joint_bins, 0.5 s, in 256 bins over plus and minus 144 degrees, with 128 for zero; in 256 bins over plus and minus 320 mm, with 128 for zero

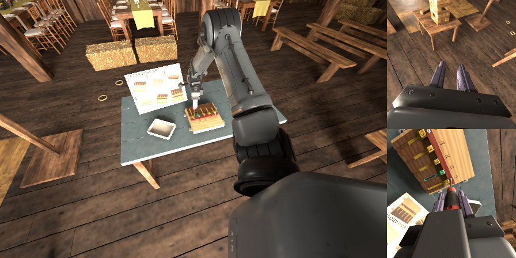R joints -39 129 -46 83 3 37 -76, 283 -741 199, 1 1 -100, -24 97 1, 33. L joints 98 109 -131 75 -14 39 -119, 335 725 170, 76 -21 -62, -27 -96 0, 30. Torso joints 545. Head -80 53. Camera 173 -73 820, 11 -59 -80, -98 -18 0

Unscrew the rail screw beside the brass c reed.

120 131 124 126 142 128 83 1 128 128 128 128 128 128 128 83 128 128 128
